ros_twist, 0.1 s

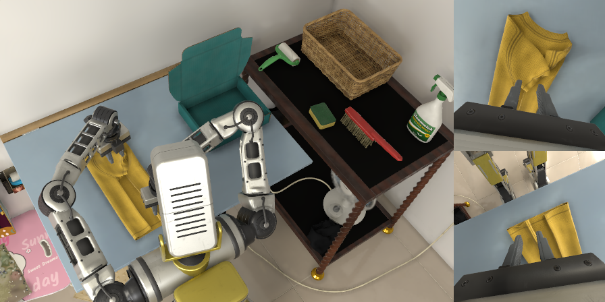R 278 -31 66, -1 5 -100, 14 99 5, 29. L 518 8 81, 0 -4 -100, 18 -98 4, 32. Base. Camera -394 256 1460, 45 -35 -82, -53 -85 7

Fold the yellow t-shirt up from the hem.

right_twist: {linear: {x: 0.015, y: -0.074, z: 0.012}, angular: {x: 0.21, y: 0.05, z: -0.60}}
right_gripper: {position: 0.029}
left_twist: {linear: {x: -0.076, y: 0.140, z: 0.018}, angular: {x: -0.06, y: 0.03, z: 0.59}}
left_gripper: {position: 0.032}
cmd_vel: {linear: {x: 0.000, y: 0.000}, angular: {z: 0.00}}
